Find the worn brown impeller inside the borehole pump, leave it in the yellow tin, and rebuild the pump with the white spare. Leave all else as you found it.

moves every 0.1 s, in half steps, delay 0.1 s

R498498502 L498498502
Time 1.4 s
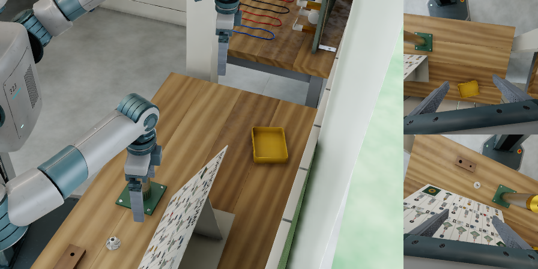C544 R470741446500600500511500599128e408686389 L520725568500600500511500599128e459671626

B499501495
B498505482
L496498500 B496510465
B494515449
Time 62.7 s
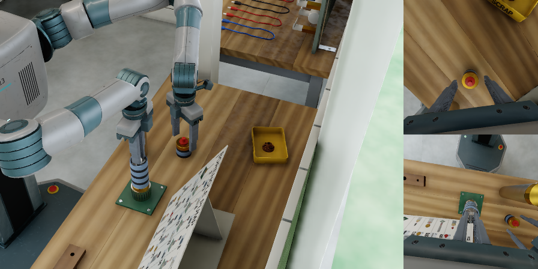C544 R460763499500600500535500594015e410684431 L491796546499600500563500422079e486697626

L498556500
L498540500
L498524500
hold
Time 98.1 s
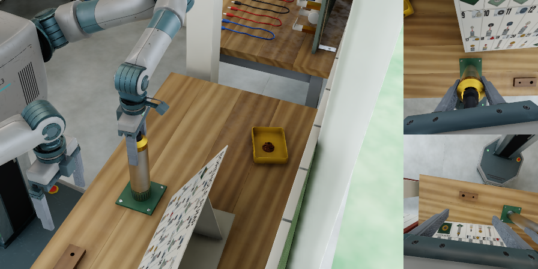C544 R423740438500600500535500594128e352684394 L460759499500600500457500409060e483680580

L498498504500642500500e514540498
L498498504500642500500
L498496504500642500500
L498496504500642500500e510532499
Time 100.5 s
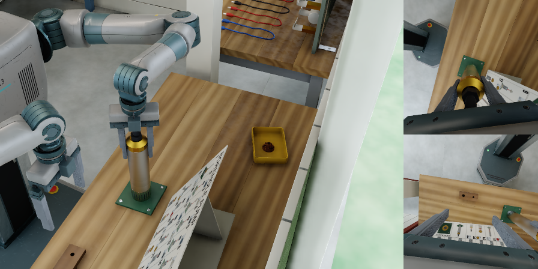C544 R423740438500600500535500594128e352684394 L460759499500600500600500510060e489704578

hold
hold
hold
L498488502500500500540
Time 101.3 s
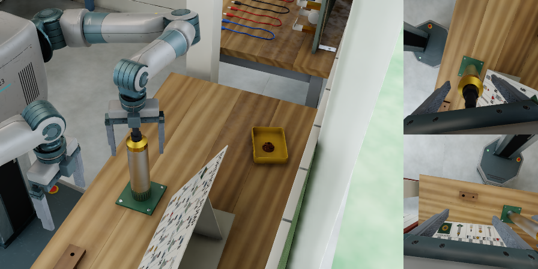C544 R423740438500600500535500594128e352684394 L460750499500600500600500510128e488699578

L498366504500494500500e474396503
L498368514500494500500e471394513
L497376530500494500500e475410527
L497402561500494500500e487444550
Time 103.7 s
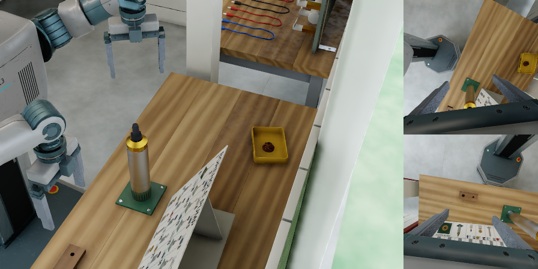C544 R423740439500600500535500594128e352684394 L458720543500600500598500521128e481677621

done
